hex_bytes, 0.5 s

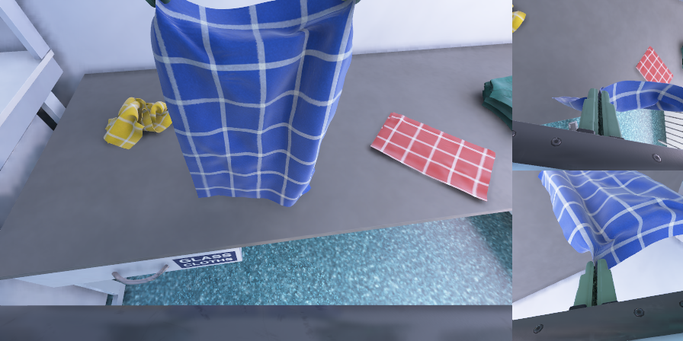R 98 75 280, -35 82 45, -94 -30 -17, 2. L -103 79 284, 35 82 45, 94 -30 -17, 2. Base. Head 0 54. Camera 1261, 0 81 58, 100 0 0

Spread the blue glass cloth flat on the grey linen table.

800800800800800800FFF800800800800800800FFF70299E524800800
